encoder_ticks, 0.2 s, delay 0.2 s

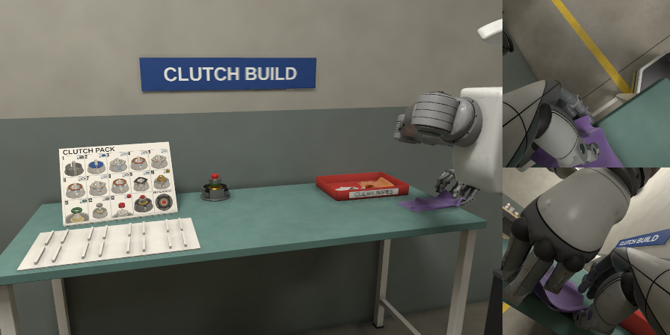R joints 44 62 -86 81 2 59 46, 537 -212 33, -1 68 -74, 0 74 68, 25, tips 15 30 134, 25 72 135, 6 71 135, -11 44 71. L joints 82 -7 -87 76 79 -82 10, 449 -214 34, 0 66 -75, 0 75 66, 28, tips 15 -29 134, 26 -72 135, 7 -72 135, -11 -43 71. Torso joints 810. Base. Camera -834 980 564, 94 -23 -25, -24 -97 0
2552,2757,1065,2965,2075,2725,2566,25,15,30,134,25,72,135,6,71,135,-11,44,71,2986,1964,1057,2914,2952,1120,2166,28,15,-29,134,26,-72,135,7,-72,135,-11,-43,71,810,0,0,2048

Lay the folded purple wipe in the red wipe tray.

2557,2764,1062,2968,2069,2720,2573,17,15,32,134,25,69,135,7,69,135,-11,43,71,2998,1962,1049,2913,2962,1138,2169,21,16,-32,134,26,-69,135,7,-69,135,-11,-43,72,810,0,0,2048
